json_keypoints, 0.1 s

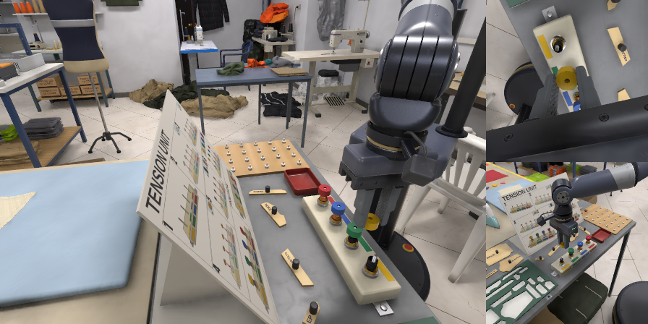R 654 119 132, 0 0 -100, 76 -65 0, 25. Base. Camera 1023 185 419, -64 -58 -50, -66 75 -2
{"arm": {"points": [653.9, 119.0, 252.3, 637.2, 133.8, 132.3, 671.3, 104.6, 132.3]}, "base": [0.0, 0.0, 0.000]}

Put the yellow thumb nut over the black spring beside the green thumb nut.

{"arm": {"points": [659.6, 136.0, 253.3, 643.9, 147.0, 133.3, 675.7, 125.4, 133.3]}, "base": [0.0, 0.1, 0.000]}
